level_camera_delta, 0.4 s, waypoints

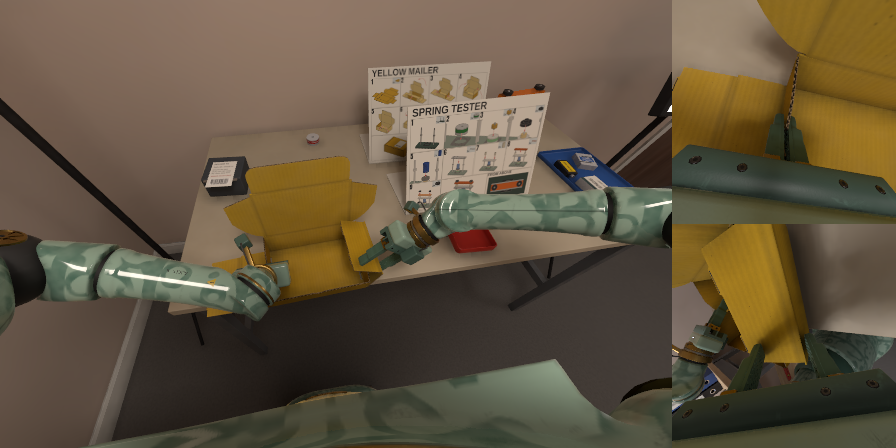R 86 506 272, -66 74 -13, 73 67 11, 54. L -167 553 283, -13 78 62, 98 1 20, 3. Base. Head -9 53. Camera 584, 0 80 61, 100 0 0

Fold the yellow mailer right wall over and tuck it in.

R475493515504500481499 L501508499503501501497 B500500500
